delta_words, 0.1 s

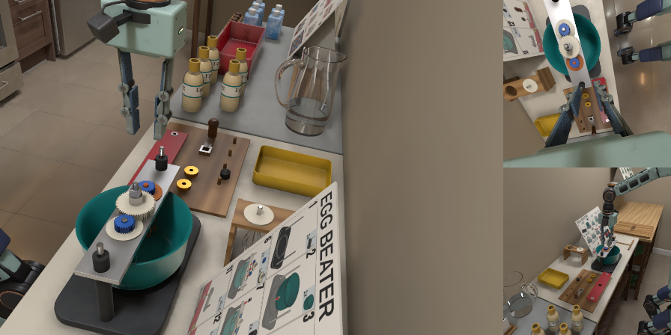R -111 341 547, 1 100 0, -99 1 16, 30. Base. Camera 1380, 9 59 80, 99 -15 0

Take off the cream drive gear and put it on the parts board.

R right 3 up 5 near 53 cw 1 B500500500
